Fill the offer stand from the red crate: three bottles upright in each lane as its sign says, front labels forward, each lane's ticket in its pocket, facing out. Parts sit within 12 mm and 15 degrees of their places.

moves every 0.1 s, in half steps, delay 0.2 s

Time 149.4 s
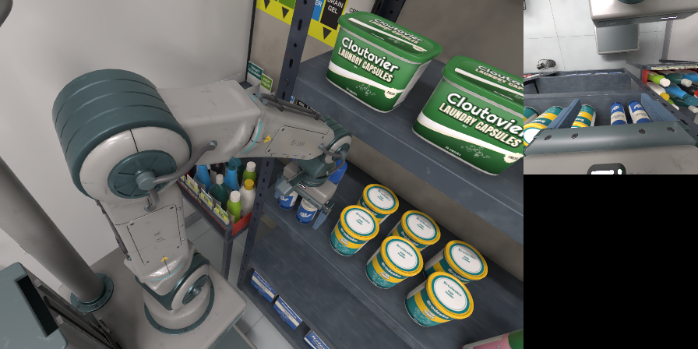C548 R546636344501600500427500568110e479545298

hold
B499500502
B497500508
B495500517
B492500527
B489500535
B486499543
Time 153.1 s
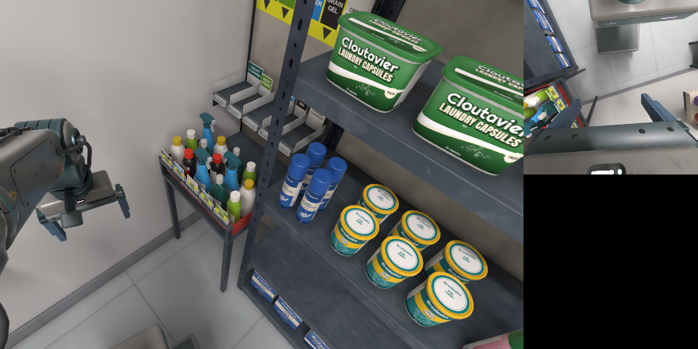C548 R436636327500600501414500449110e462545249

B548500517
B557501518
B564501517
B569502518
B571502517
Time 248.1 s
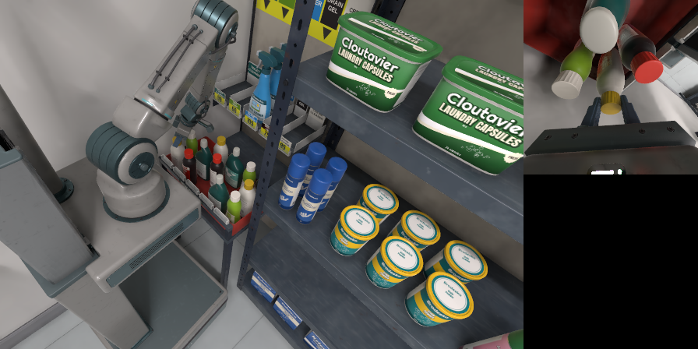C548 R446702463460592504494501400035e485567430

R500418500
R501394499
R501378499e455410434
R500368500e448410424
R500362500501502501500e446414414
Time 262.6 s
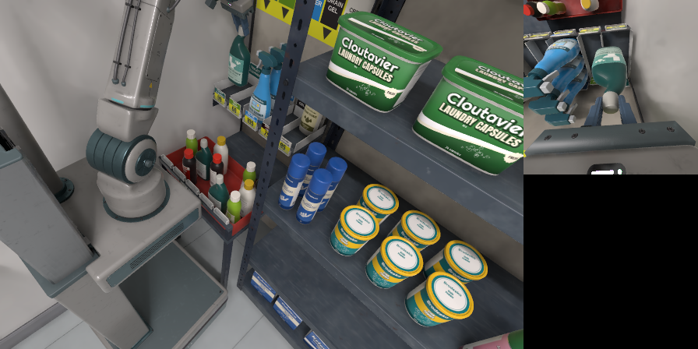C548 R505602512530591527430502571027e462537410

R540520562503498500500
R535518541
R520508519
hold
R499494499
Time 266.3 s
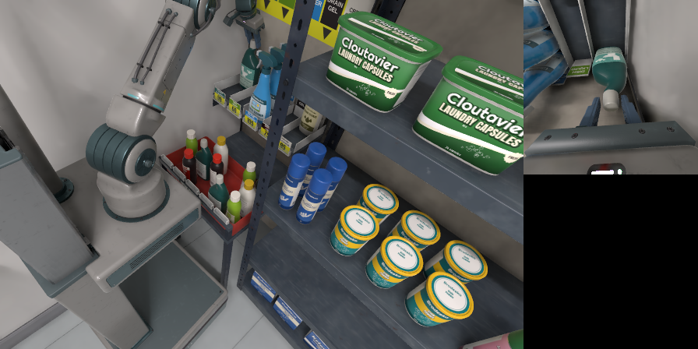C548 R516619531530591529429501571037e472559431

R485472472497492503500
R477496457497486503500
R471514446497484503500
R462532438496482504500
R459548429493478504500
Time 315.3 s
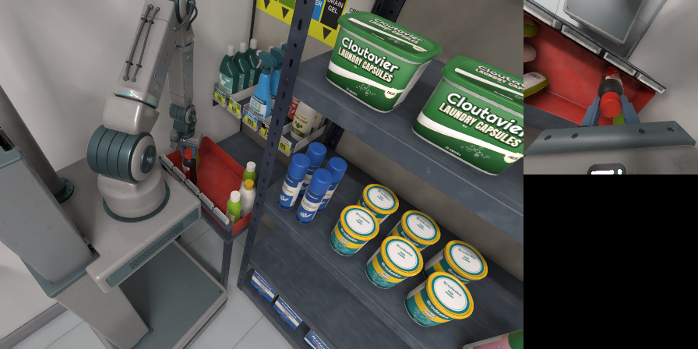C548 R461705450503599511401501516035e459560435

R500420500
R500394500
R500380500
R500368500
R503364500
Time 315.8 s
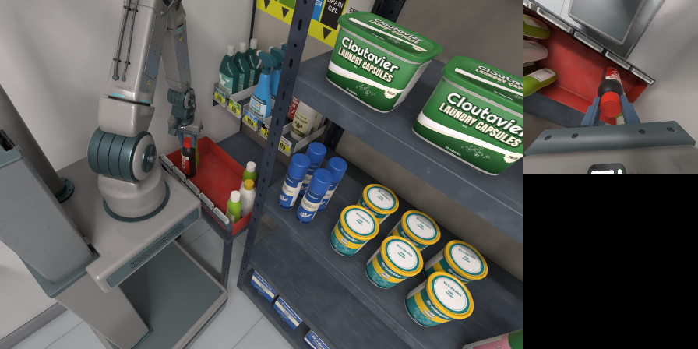C548 R460687450503599510401501516035e454546424

R518364498
R540370499501498499500
R564378499
R579384500
R593392500500498500500
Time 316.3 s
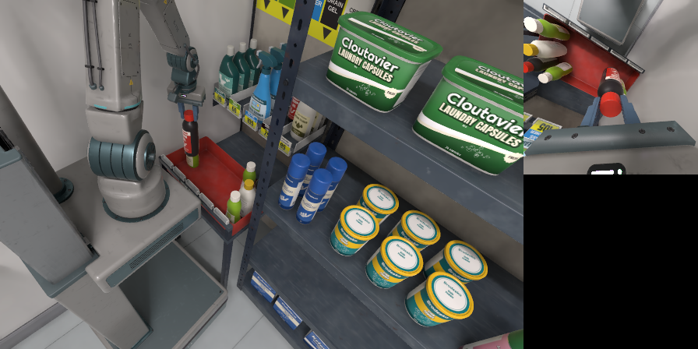C548 R465654449503599510401501515035e447527394

R600400501
R609410503
R613416505501498499500
R620424506
R623432509501498499500
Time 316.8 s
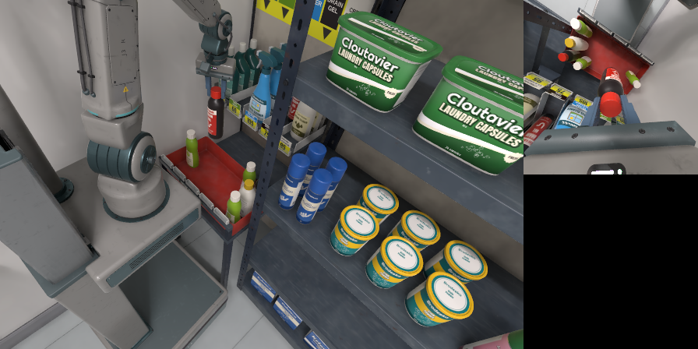C548 R490628449502599510401501514035e450523379

R626440514503498500500e531516546
R627448520501496499500
R623460524
R618472528500498500500
R607484537500498500500
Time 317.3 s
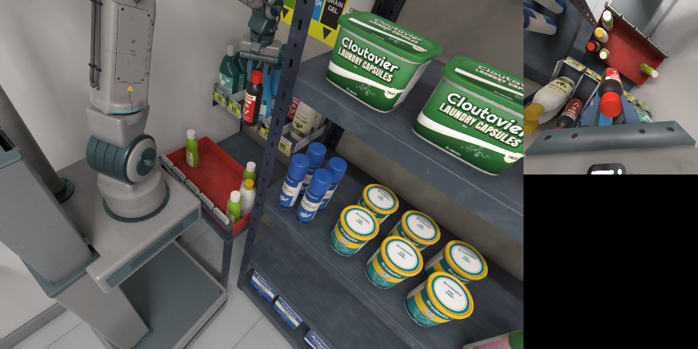C548 R521613452502599510401501511035e457526388

R596494546501496499500
R578504554
R565510553
R550516546
R537518537
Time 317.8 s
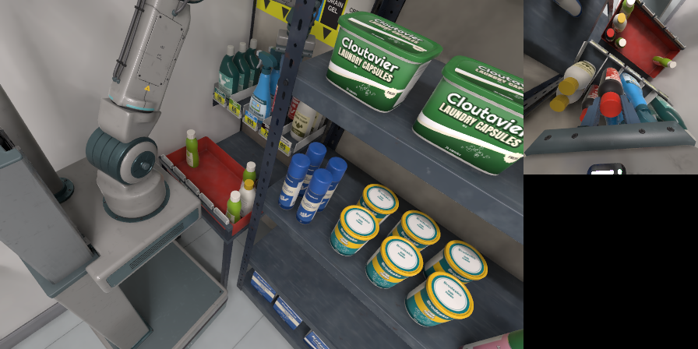C548 R545611462502599510400501509035e473537404

R520512519
hold
hold
hold
hold
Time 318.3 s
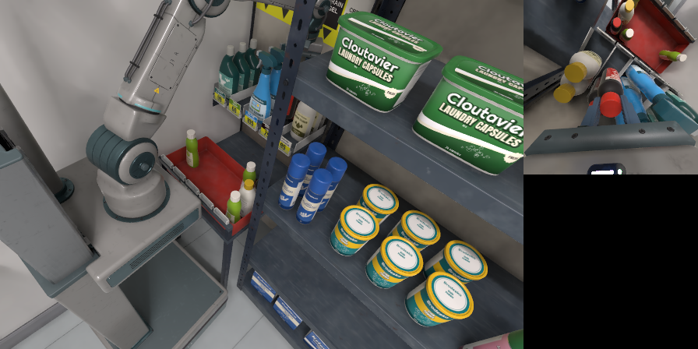C548 R552614469502599510400502509035e480545411

hold
R501512499
R503528497
R506542500
R506544503
R504542504
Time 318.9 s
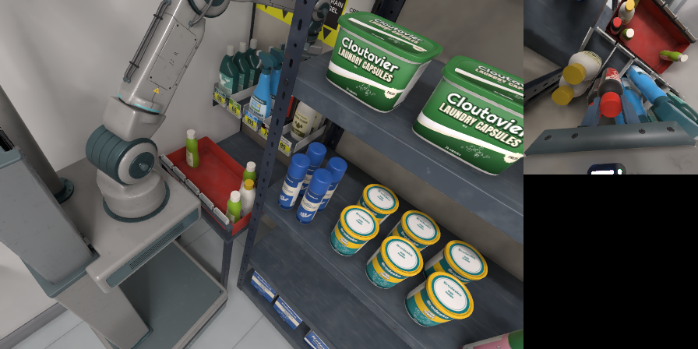C548 R552617468503599510400502509035e481545411

R502536504
R503524503
R501514501
R503504500
R500504500500500500510
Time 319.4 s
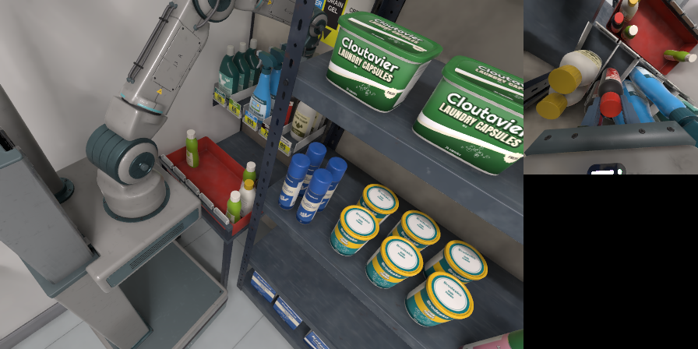C548 R553627470502599510400502509035e483548413

hold
hold
hold
hold
hold
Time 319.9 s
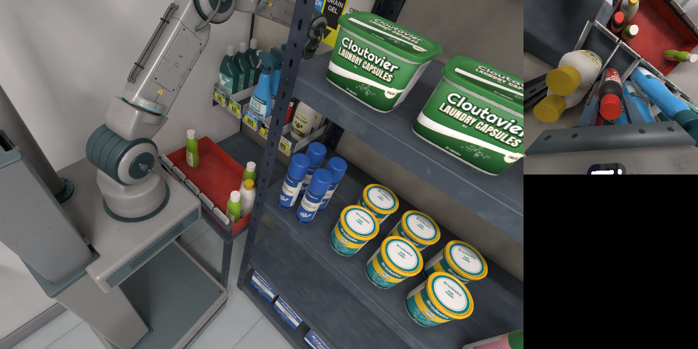C548 R553628470502599510400501509045e483548414

hold
hold
hold
hold
R500486500
R500470500
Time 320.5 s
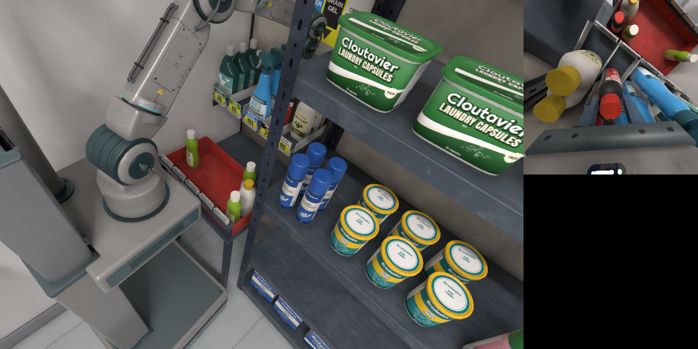C548 R553628470502599510400502509045e483548414

R500450500
R500442497500500500504
R497450492500508500500
R491470481500518500500e480482492
R483494471500528500500
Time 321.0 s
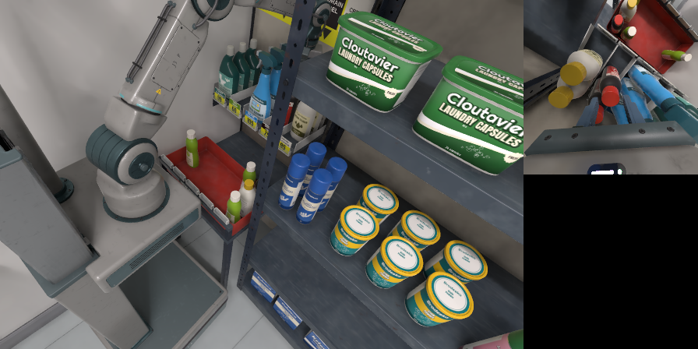C548 R553618469503599510401502511049e482546411

R480512462500536500500
R477530454499542501500
R476544450499548501500
R474558446500552500500
R473568442500556500500
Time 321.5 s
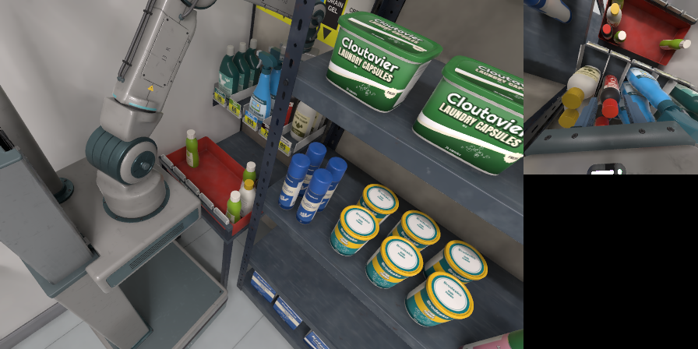C548 R549620461505599509407501537049e476541409

R471578437500558500500
R471586437499560501500
R472594439499560501500
R475598439497558500500e494514527
R478604441499558499500e501522534
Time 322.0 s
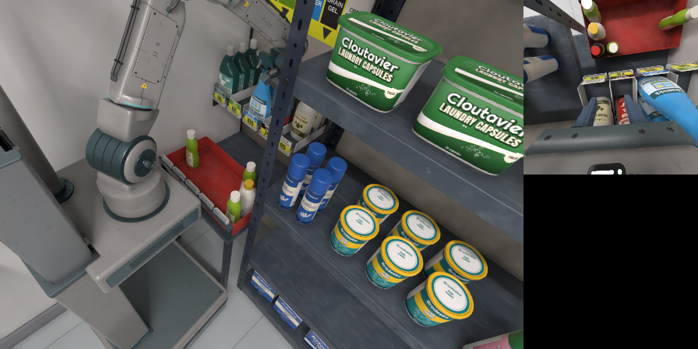C548 R541642444509599506441500581049e469538408

R481606447500556500500e511528538
R484608452500552500500
R490608455500548500500
R492606462501544499500
R493600466501540499500
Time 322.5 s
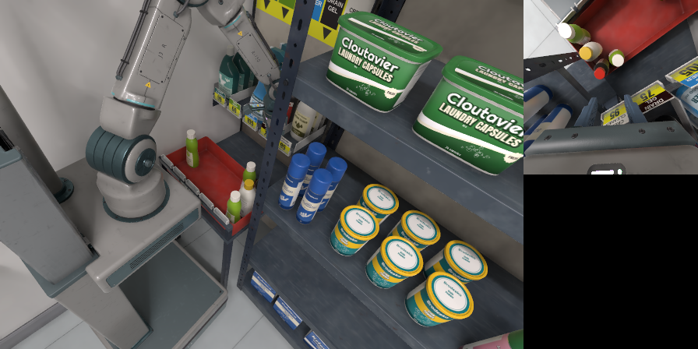C548 R537669431510599501484500599049e473546417

R496592472500534500500
R499582477500530500500
R502570486500524500500
R504556490500518500500
R504536496
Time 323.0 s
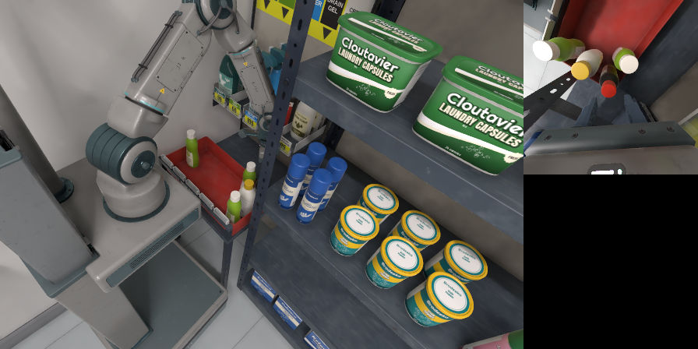C548 R536690425511599499512500599049e483556422

R500518500
R500504500
hold
R500500500
hold
hold
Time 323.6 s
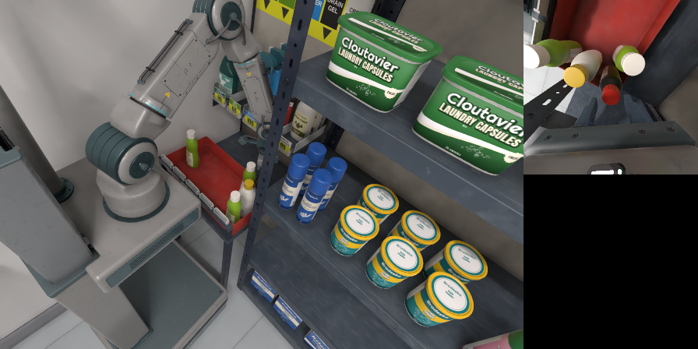C548 R537697424511599498517500598049e489561424

R500510500
R500522500
R500532500
R503534500
R500528500
R500520500
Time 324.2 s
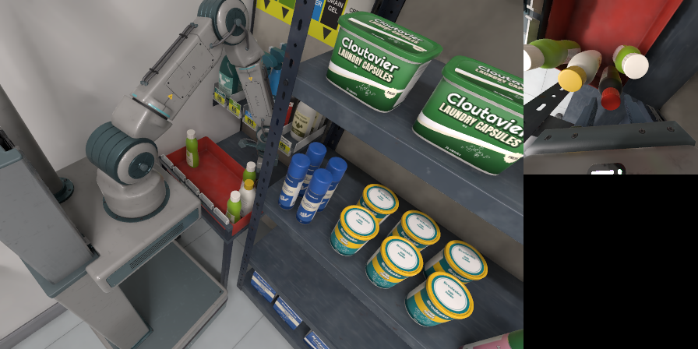C548 R537701424511599498517500598049e491564424

hold
hold
hold
R500500500500500500460
R500500500500500500460
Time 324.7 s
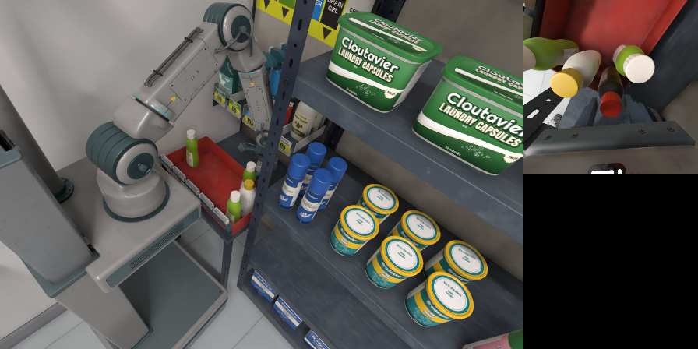C548 R537705424511599498517500599049e494567424

R500500500500500500466
hold
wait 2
R500486500
R500470500
R503444500
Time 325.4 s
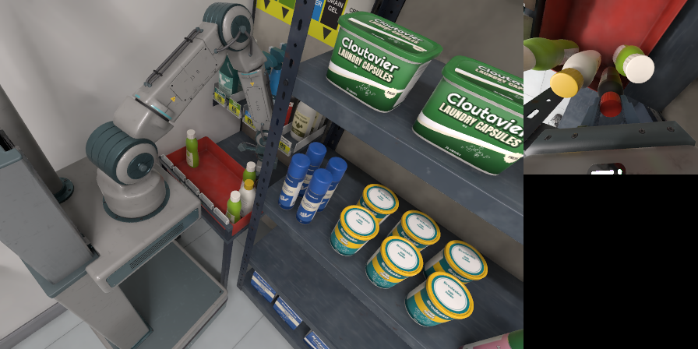C548 R537705424511599498517500599035e494567424

R501420499
R500394500e430438492
R500378500e419432487
R500368500e417432477
R500364500501498499500
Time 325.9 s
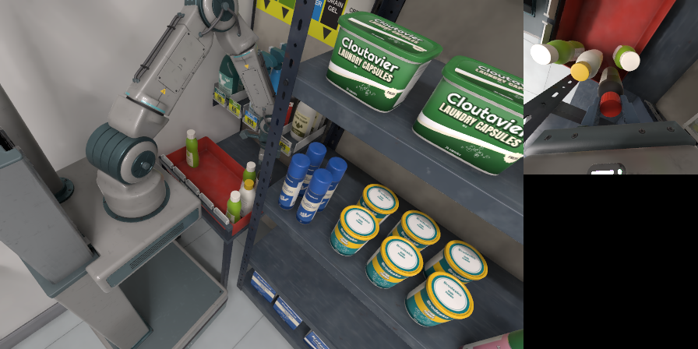C548 R537687424510599498517500599035e484557423

R496366504501484499500
R491370513499466499500
R488378519499444499500
R488384524500430500500
R490392526503416500500
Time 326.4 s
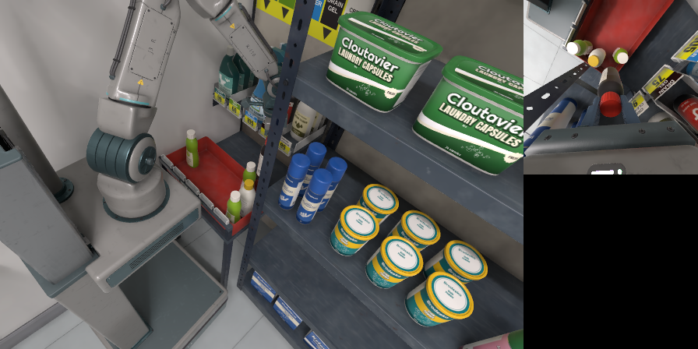C548 R535651426511599499496501600035e463537410

R488400527503406500500
R487408532501400499500
R487414534500396500500
R491422536500394500500e496490469
R494430536500392500500
